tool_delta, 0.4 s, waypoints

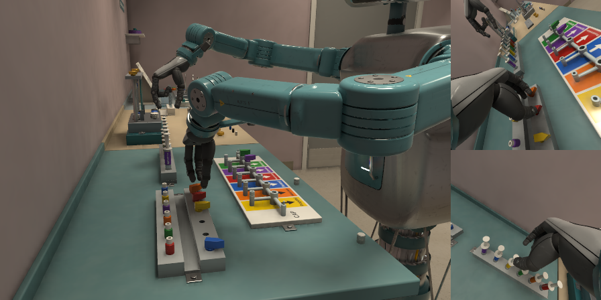R -162 141 1016, 5 97 -24, -98 0 -20, 21, tips 15 22 124, 15 72 125, 6 44 74. L -55 264 736, 0 100 1, 44 1 -90, 28, tips 15 -25 124, 24 -69 126, 6 -68 125. Base. Camera 335, 0 26 96, 100 0 0

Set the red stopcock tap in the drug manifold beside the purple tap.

R500500500500500500501t500500500i500500500m500500500 L488509528499500498501t500500500i500500500m500500500 B500500500
